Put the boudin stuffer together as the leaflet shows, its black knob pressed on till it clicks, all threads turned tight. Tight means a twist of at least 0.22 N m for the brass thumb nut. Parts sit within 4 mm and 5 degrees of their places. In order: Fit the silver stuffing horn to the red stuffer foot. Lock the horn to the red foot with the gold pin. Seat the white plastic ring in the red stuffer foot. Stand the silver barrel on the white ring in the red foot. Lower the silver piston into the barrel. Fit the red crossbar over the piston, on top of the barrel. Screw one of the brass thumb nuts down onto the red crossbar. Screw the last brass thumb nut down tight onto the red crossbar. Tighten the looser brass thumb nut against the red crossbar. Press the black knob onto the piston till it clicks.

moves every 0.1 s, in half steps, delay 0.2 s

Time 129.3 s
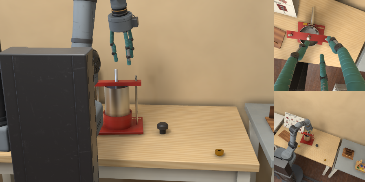C518 R492595658510597523555475579067e459510589

R584536437489462484500
R582544438487462484500
R582548438487462484500
R580552440487462486500
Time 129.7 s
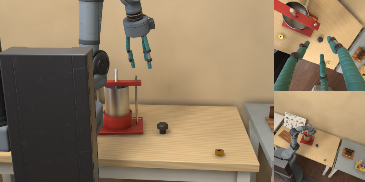C518 R513602643516596522524475594067e467510583

R576556441487464486500
R576560441487464486500
R576560441487462486500
R575560443486462488500
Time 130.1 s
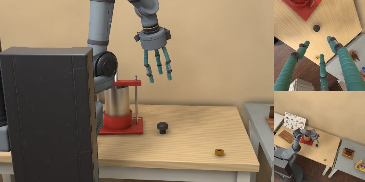C518 R530614631521596518494483598067e479511583

R575560443486462488500
R575560443486462488500
R574560441486462490500
R574560441484464493500
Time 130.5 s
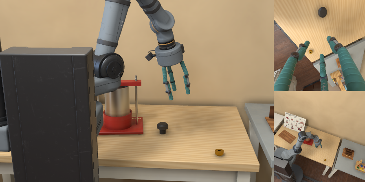C518 R546627618524596514465495594067e495514583

R576560441482464493500
R575560443481462495500
R573560444482462499500
R573556444486464501500
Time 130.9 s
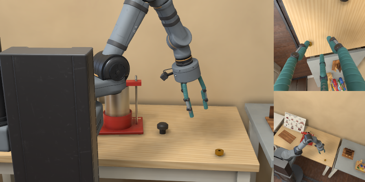C518 R560639607525596510443506582067e514522582

R568552449488466500500
R550540462492474500500
R532526476496484499500
R516510489498492498500
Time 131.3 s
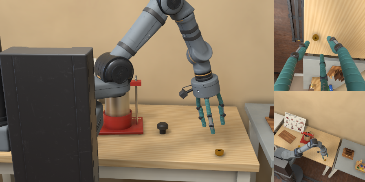C518 R576652595521598505423513562067e529532577

hold
hold
hold
R502510502499500504493
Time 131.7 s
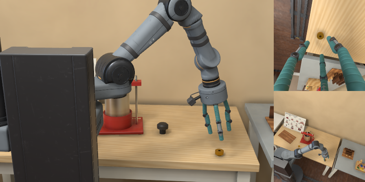C518 R578653594522597505420515559067e531533576

R502524502498500509500
R503544506497502517500
R503556507496502523500
R505562507496500523500
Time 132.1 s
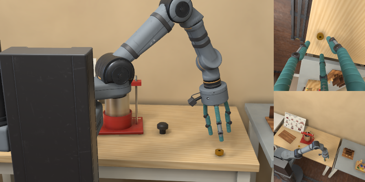C518 R578657594517598504420512559060e535538577

R505560505495500517500
R502550502498500511500
R500538502
R500526500500500500500
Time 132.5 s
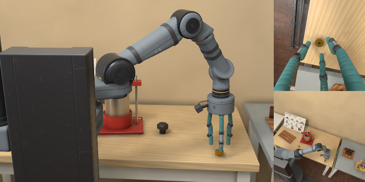C518 R579670596502600500419501559060e543552580

R500514500
hold
R500502500
hold
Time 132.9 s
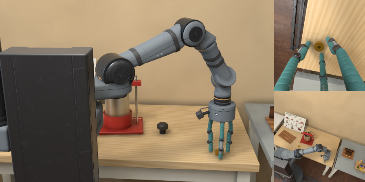C518 R579675596501600500419501559060e544555580

hold
R500500500500500500465
hold
hold
hold
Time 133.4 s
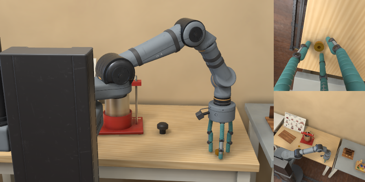C518 R579675596501600500419501559054e544555580

hold
hold
hold
hold
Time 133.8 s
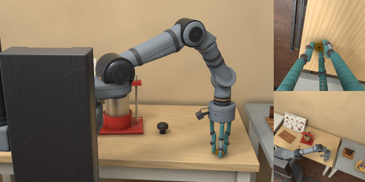C518 R579675596501600500419501559032e544555580

R500500500500500500492
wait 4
R500494500
R500488500
R498472500500494498500
R496456503501484496500
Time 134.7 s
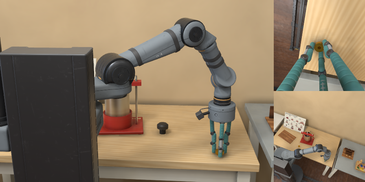C518 R579674596501600500419501559032e544555580

R493434507502472491500
R486418513501460486500
R478408522502450477500
R467408531501446473500
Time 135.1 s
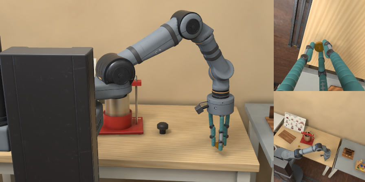C518 R578663597506600502411505546032e537542579

R458414538499444474500e419424493
R452422546496444478500e420436495
R444430549493446485500e424448498
R439436556492446489500
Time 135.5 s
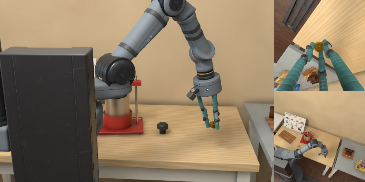C518 R571644604524597509403523507032e520525577

R434442559491446494500
R432446560489446496500
R430450562489446498500
R427456565489446498500
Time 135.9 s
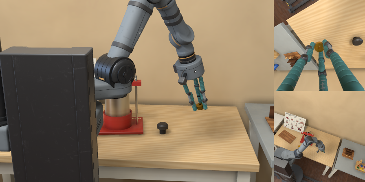C518 R555629617527595514413531462032e505517577

R425460565491444498500
R425462565491444498500
R425462565491446496500
R425464567493446495500
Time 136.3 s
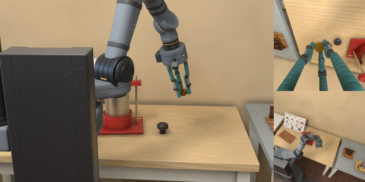C518 R541620629524595517433529432032e495514578

R423466567491446498500
R423466565490446500500
R423468565486444503500
R423472565483444505500
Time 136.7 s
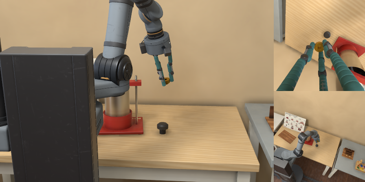C518 R525612643519596520466525409032e489513582

R423474565479444508500
R422476563476444511500
R424484561478446510500
R431494556481450510500
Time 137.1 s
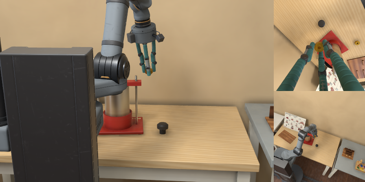C518 R506606658507599509511508401032e486517596

R449502540489462506500
R468506526494476503500
R486504511498488502500
hold
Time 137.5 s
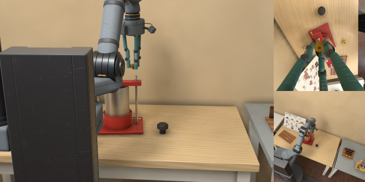C518 R495605667501600500537500407032e482522610

R502500500
hold
hold
R502502500500494500500
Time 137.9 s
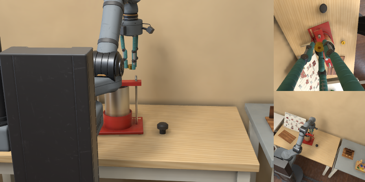C518 R494606668500600500540500408032e482523611

R507506497500488500500
R513512495500478500500
R517516493502470500500
R519518492502470500500
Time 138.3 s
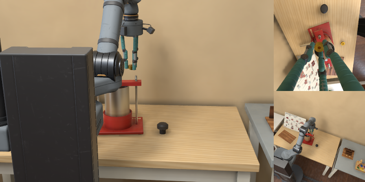C518 R495607667500600500546500411032e483523610

R515518495500474500500
R509514496500484500500
R504510499500492500500
hold
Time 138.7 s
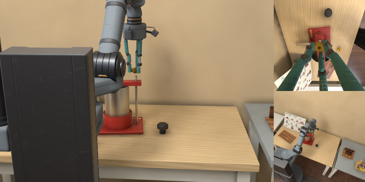C518 R498611666500600500564500423032e485524610

R500500500
hold
hold
hold
R500500500
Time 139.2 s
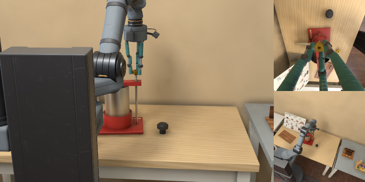C518 R499612666500600500565500424032e486524610

R500502500
R500506500
R500508500
R502506500
R502506500
R500508500
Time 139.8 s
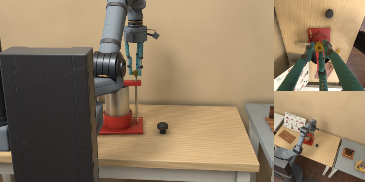C518 R499613666500600500565500424032e486524610

R500510500
R500512500
R500512500
R500510500
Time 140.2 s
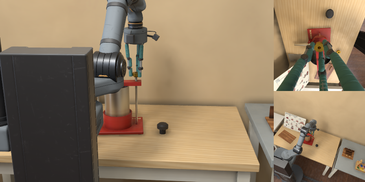C518 R499615666500600500565500424032e486525611

R500510500
R500510500
R502508500
hold
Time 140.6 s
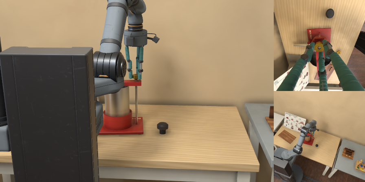C518 R498617666500600500565500424032e486525611

R500500502
hold
hold
hold
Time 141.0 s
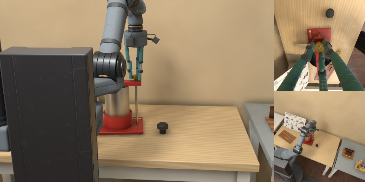C518 R498617666500600500565500424032e486525611

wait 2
R502500500500506500500
R502500500500546500500
R502500500500588500500
R502500500500608500500
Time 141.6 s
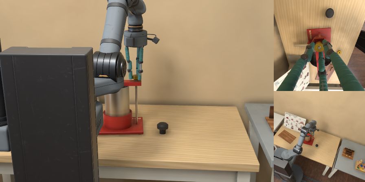C518 R498617666500600500546500411032e486525611

R502500500500610500500
R502500500500612500500
R502500500500612500500
R502500500500612500500
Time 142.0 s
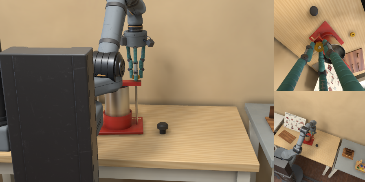C518 R498617666500600500476500403032e485524612

R502500500500612500500
R502500500500612500500
R502500500500612500500
R502500500500612500500
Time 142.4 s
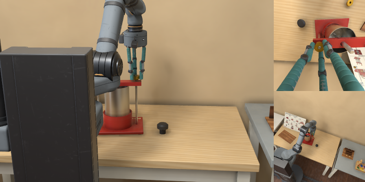C518 R498617666500600500412500452032e484523612

R502500500500612500500
R502500500500612500500e500500500
R502500500500612500500
R502500500500612500500
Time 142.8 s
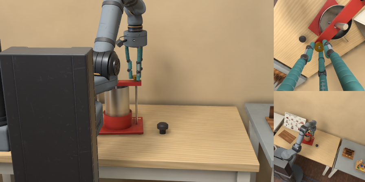C518 R498618666500600500409500542032e483523613

R502500500500612500500
R502500500500612500500
R502500500500612500500
R502500500500612500500
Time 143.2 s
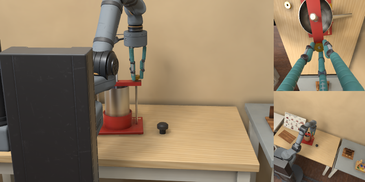C518 R498618666500600500470500595032e482522614

R502500500500612500500
R502500500500612498500
R502500500500612498500
R502500500500612500500
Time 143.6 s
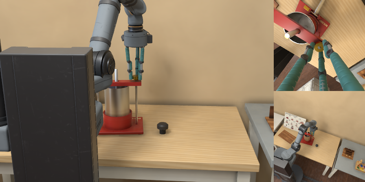C518 R498618666500600500551500586032e479522615

R502500500500612500500
R502500500500612498500
R502500500500612498500
R502500500500612500500e494500503
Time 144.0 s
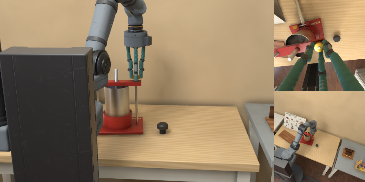C518 R498618666500600500598500521032e477522616

R502500500500604500500
R502500500500566500500
hold
hold
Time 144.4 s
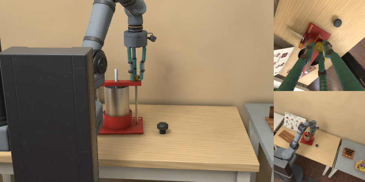C518 R498618666500600500592500461032e476521616

hold
R502502500500482498510
R502502500500460498509
R502502500500430500500
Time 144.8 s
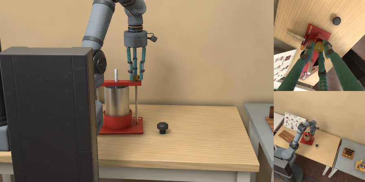C518 R499618666501600500595500470033e475521616

R498500500498406500500
R498500500500396500500
R498500500500394500500
R500500500500394500500
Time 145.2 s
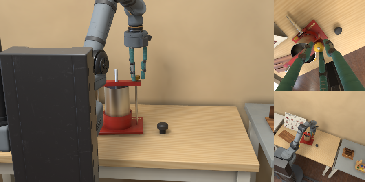C518 R499618666501600500593499536041e477521616

R500500500500394500500
R500500500500394502500
R500500500498394500500
R500500500500394500500
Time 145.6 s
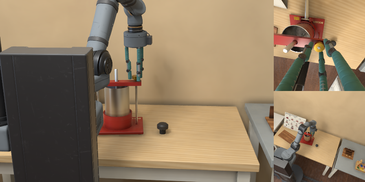C518 R499618666500600500548500588041e479521615

R498500502500394500500
R500500500500394500500e515504493
R500500500498394500500
R502500500498394502500
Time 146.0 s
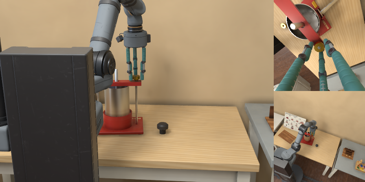C518 R498618666501600500472500596041e481522614

R500500500500394502500
R500500500500394500500
R500498500500394500500
R500500500500392500500
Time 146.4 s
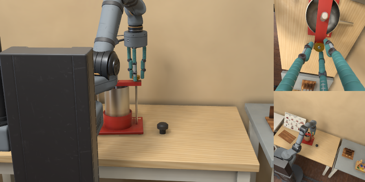C518 R499618666501600500408501539041e483523613

R500502500500392500500
R500500500498394500500
R500498500498394500500
R500500500500394500500
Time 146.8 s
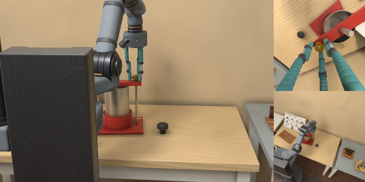C518 R499618666501600500408500461041e484523613

R500502500500394500500
R500500500500394500500
R500500500498394500500
R500500500498394500500
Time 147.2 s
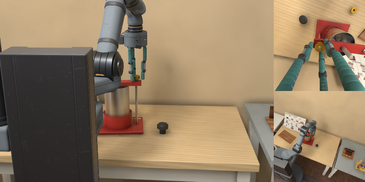C518 R499618666500600500463500407041e485524612

R500500500500392500500
R500500500500394500500
R500500500500402500500
R500500500500438500500
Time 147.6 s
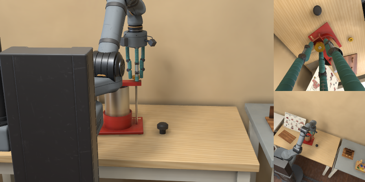C518 R499618666500600500539500408041e485525612

R500500500500476500500
hold
hold
R500500500500520500484
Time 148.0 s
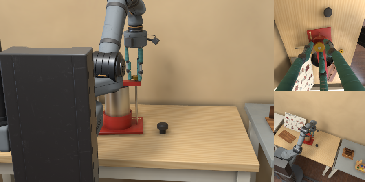C518 R499618666500600500556500417041e486525612

R500500500500540500500
R498500500500568500500
R498500500500594500500
R500500500500606500500e502500500
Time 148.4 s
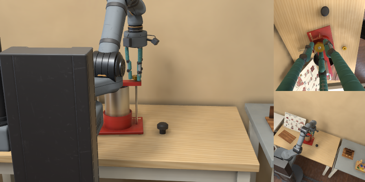C518 R498618666500600500531500405033e485524612

R500500500500606500500
R500500500500606500491
R500500500500608500500
R500500500500608500500
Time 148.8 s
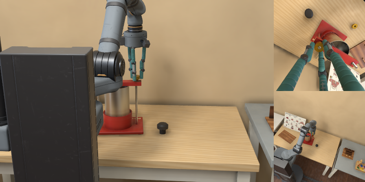C518 R498618666500600500446500416032e485524612

R500500500500606500500
R500500500502606500500
R500500500502606500500
R500500500500606500500
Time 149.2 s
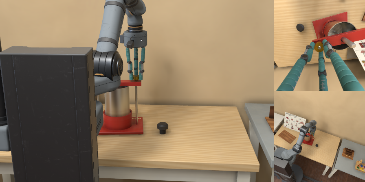C518 R498618666500600500405500470032e484523613

R500500500500608500500
R500500500500608500500
R500500500500606500500
R500500500500606500500
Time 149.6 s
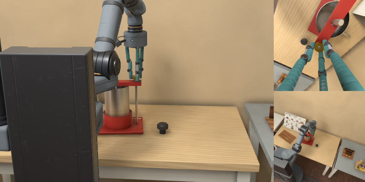C518 R498618666500600500412500547032e482523613

R500500500500608500500
R500500500500608500500
R500500500500606500500e496500501
R500500500500606500500
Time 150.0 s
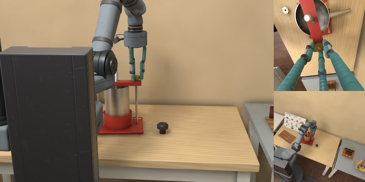C518 R498618666500600500472500596032e481522614

R500500500500606500500
R500500500500608498500
R500500500500608498500
R500500500500606500500
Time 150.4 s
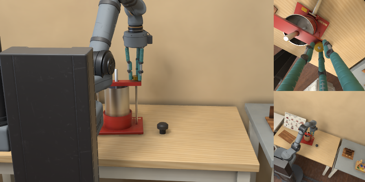C518 R498618666500600500549500587032e479522615

R500500500500606500500
R500500500500606498500
R500500500500606500500
R500500500500606500500
